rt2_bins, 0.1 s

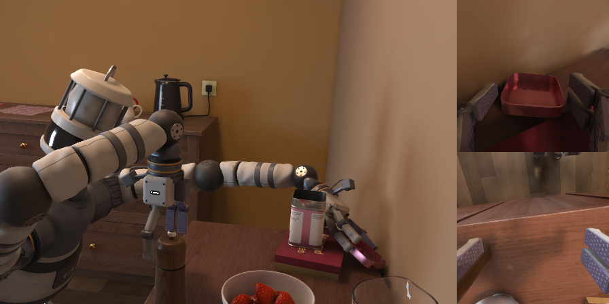R 388 -121 925, 0 0 -100, 0 100 0, 120. L 765 126 882, 67 -61 -43, -48 -79 37, 92. Camera 715 -881 1317, -25 94 -24, 96 27 4

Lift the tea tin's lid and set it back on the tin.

0 128 128 128 128 128 128 0 128 128 128 128 128 128 92
